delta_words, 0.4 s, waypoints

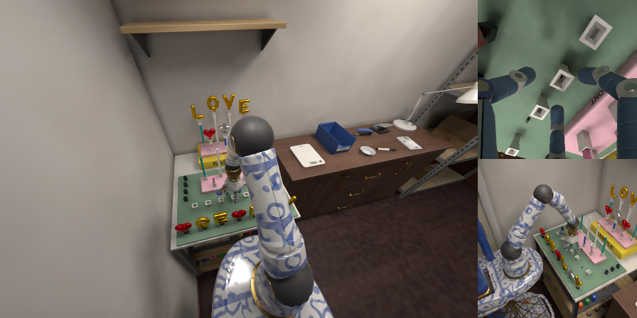R -25 734 461, 0 100 0, -24 0 97, 55, tips 0 -36 147, 30 17 146, -31 18 147. Base. Head -14 45. Camera 814, 0 71 71, 100 0 0

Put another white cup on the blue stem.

R down 3 tipaway 0 close 4t500503500i498499500m503498500 B500501500
